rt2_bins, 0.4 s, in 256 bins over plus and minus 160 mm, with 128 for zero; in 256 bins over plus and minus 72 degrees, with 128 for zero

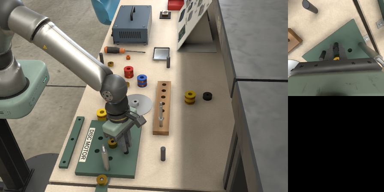R 576 -303 52, 8 -5 -100, -50 -87 0, 15. Camera 726 -932 782, -10 76 -64, 99 10 -4

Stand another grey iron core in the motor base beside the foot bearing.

0 128 128 128 128 128 128 186
